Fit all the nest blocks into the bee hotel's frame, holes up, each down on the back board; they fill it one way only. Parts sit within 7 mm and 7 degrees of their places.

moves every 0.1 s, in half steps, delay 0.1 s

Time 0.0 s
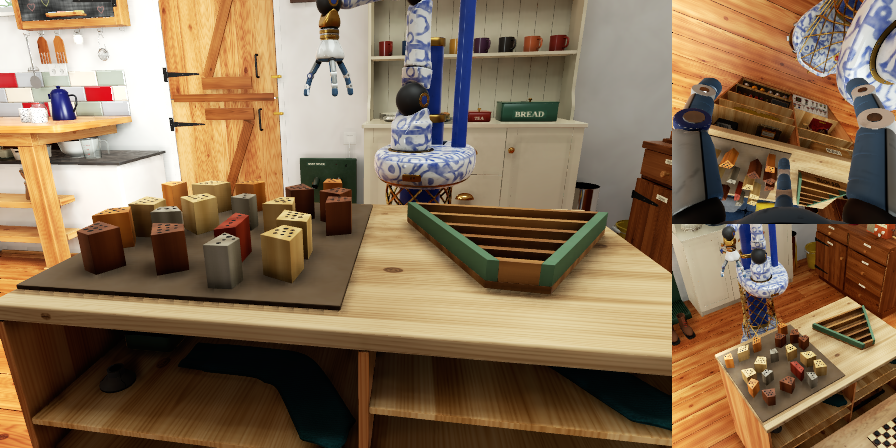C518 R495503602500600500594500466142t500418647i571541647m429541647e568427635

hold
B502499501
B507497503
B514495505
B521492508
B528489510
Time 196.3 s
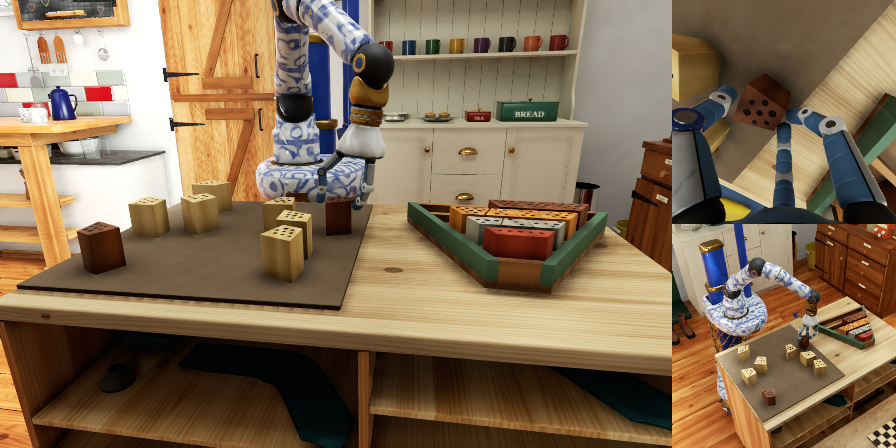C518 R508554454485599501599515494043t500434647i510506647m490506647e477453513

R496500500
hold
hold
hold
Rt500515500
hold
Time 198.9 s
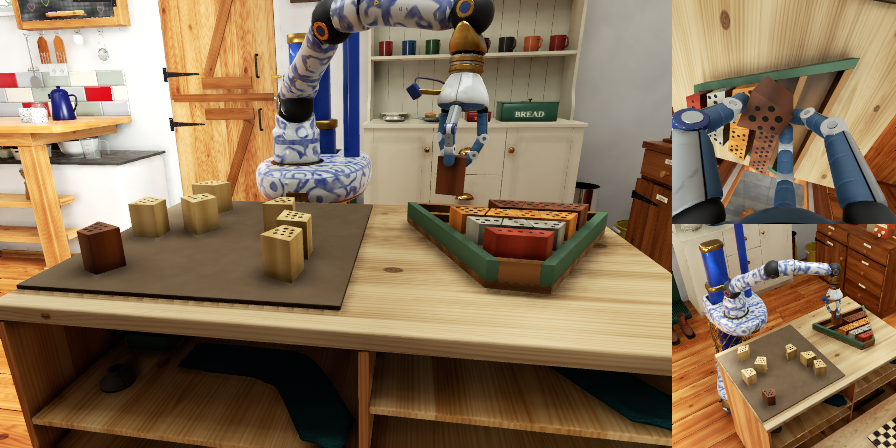C518 R560533446493598484537518591036t500449646i510509647m490509647e503468510

R541540494496472498500
R518538496
R504528500
R500516500
R500508500
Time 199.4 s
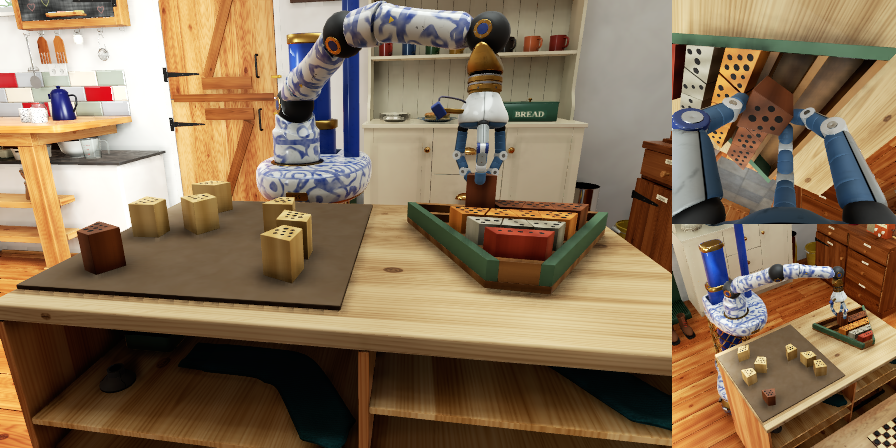C518 R565541446496598482525519595036t500449646i510509647m490509647e505472508

R500504500
hold
hold
R500500500
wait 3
R503502499499498502500
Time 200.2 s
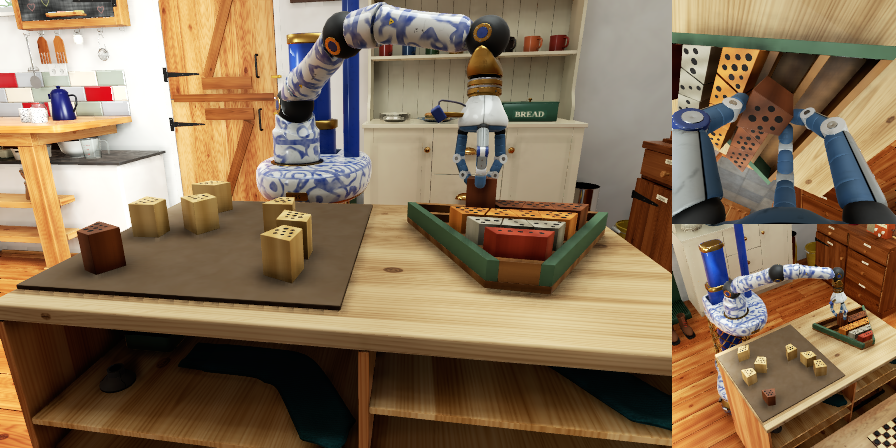C518 R566542446496598482525519595036t500449646i510509647m490509647e505472508

R505504496498498504500
R505506496
R501506498
R500506500
R500508500
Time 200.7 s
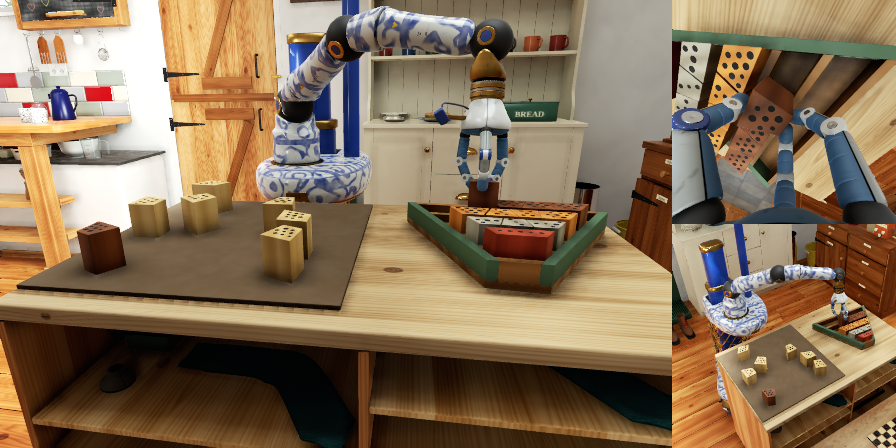C518 R566544445494598481524520595036t500449646i510509647m490509647e507474508

R501508503
R499504506
R500502504
R502504501503500499500
R502506496505500498500
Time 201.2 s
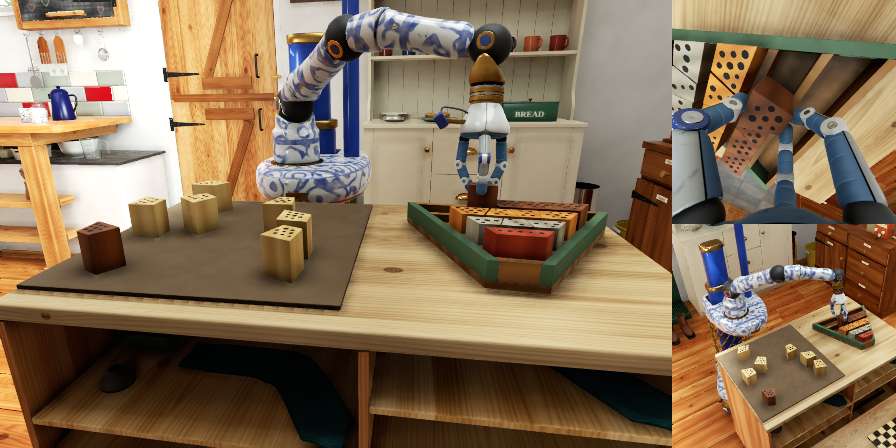C518 R566545446494598481524519595036t500449646i510509647m490509647e507475508

R501508494507500499500
R499510493510500498500
R499508493508500497500
R498508495508500497500
R498508495505500498500
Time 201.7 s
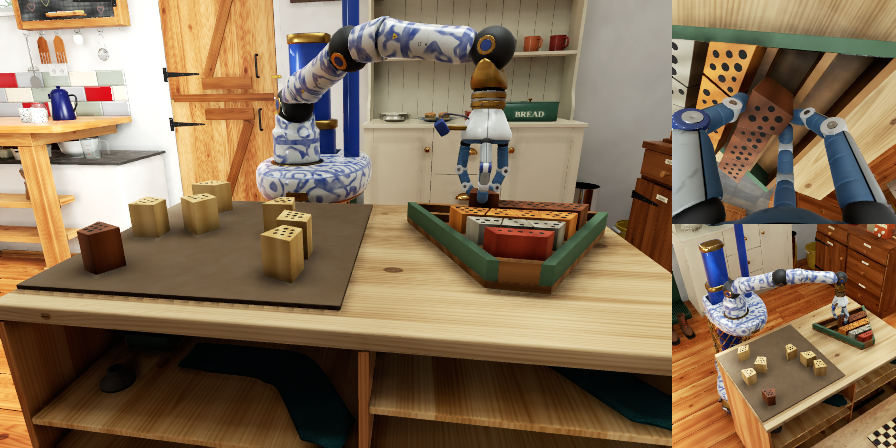C518 R566548444496599489525511596036t500449646i510509647m490509647e509481506

R498512495505500498500
R499510497
R500510500
R500508500
R498506499
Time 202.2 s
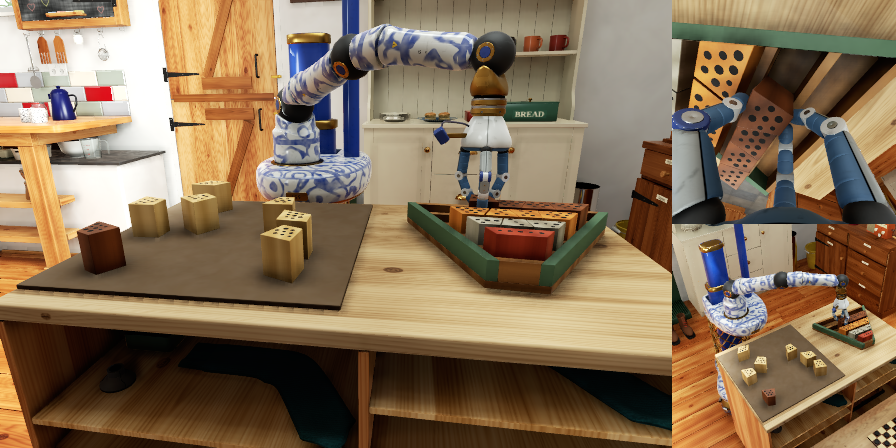C518 R566551444497600492525509597036t500449646i510509647m490509647e510484505

R498504499
R500504500
hold
hold
hold
Rt500500501i508505499m492505499
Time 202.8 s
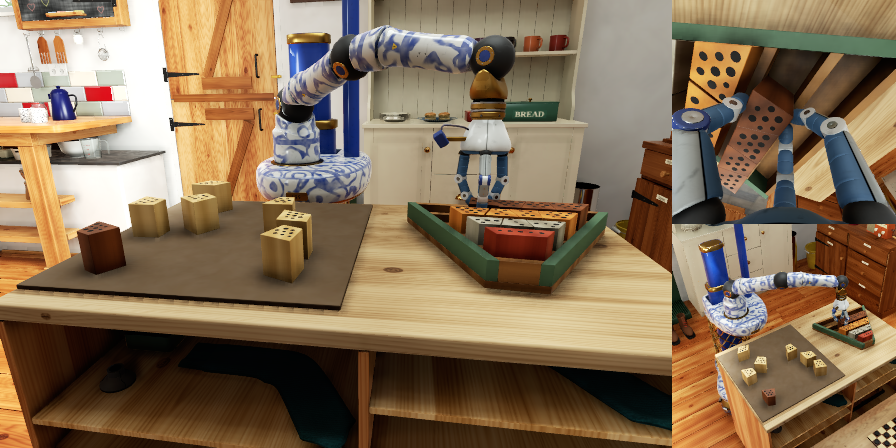C518 R566552444497600492525509596036t500449646i510509647m490509647e510484505

Rm492504499
Rm492504499
Rt500501500i508504498m492504498
Rt500502499i511506500m489506500
Ri513507502m488507502
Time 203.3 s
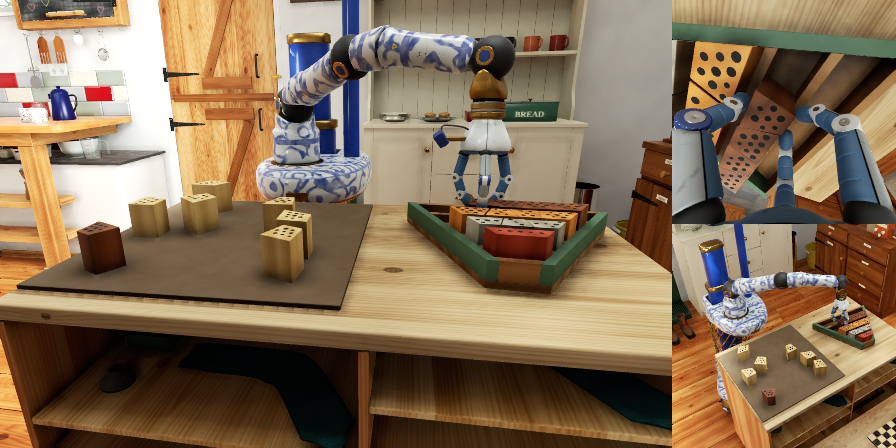C518 R566552443497600492525509596052t500449647i521515645m479515645e509484505

Rt500502498i509505502
hold
Rt500500499i501501501
Rt500499500
Rt500498501
Rt500498503
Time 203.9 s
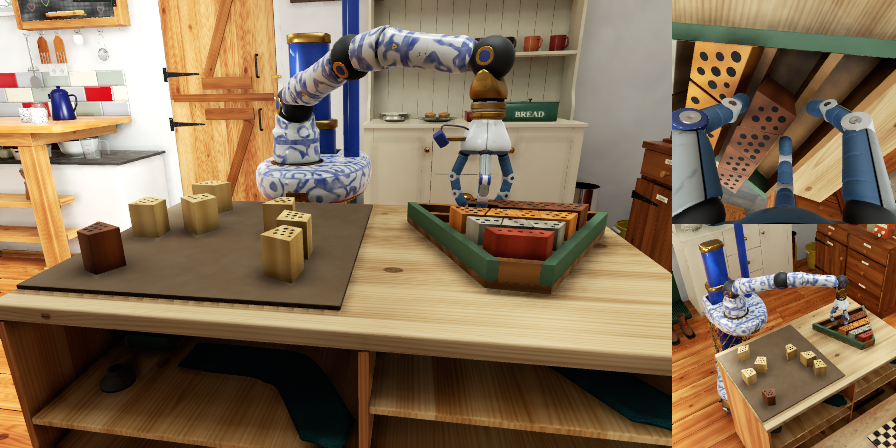C518 R566552443497600492525509596066t500449646i530521648m470520648e509484505

Rt500500502
Rt500501501
Rt500502499
R500498500t500503498
R499480502t500503498
R497462501t500502498
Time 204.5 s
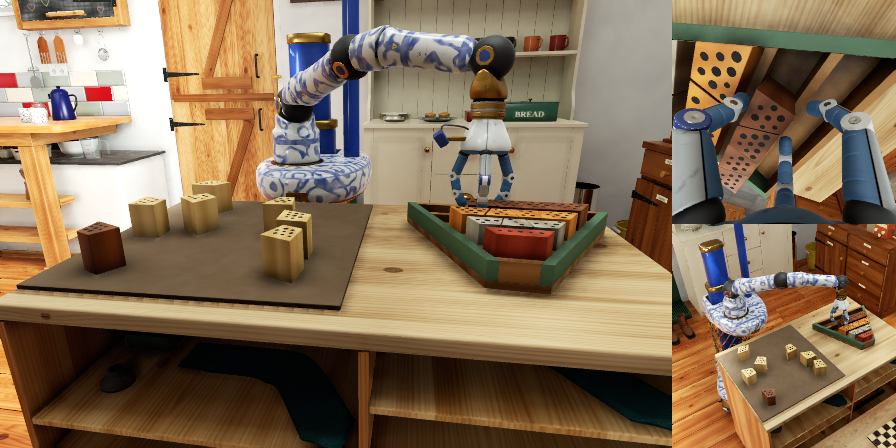C518 R566550443497600492525509596065t500451646i530520648m470520648e509484505

R483460498
R464470495499502502500t500499501i501499500
R431484489499504502500t500498501i502499499m499499499
R400494485501506503500m498499499
R375498481501508503500t500499501i502499499e402450490
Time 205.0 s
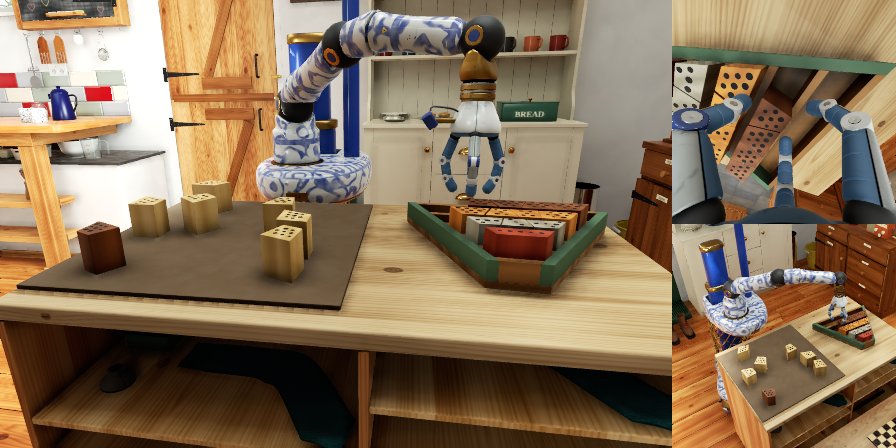C518 R555544442496599491527510596065t500450646i531520648m470519647e498473504

R362498479500508504500
R358498479500508504500m499500500
R358498479500508504500
R358500479500508504500
R356500478500510504500
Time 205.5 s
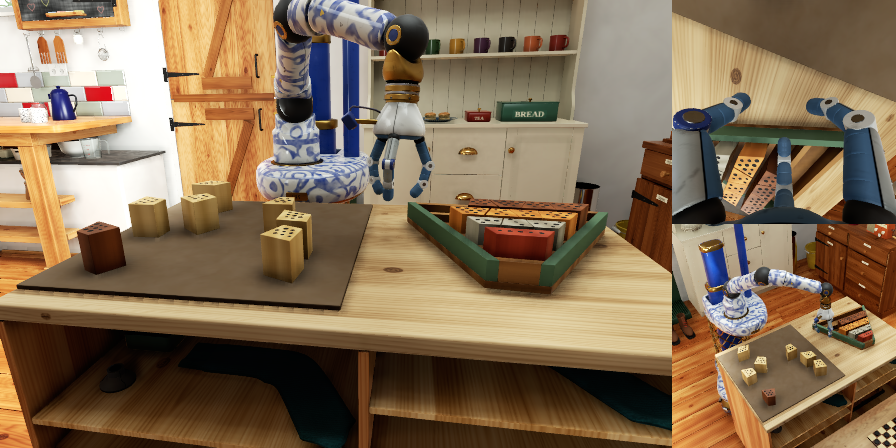C518 R518544436492599490533512594067t500450647i532519647m468519647e473462506

R356498478500510504500
R358498479500508504500
R358500479498508504500
R358500479498508504500
R358498479498508504500
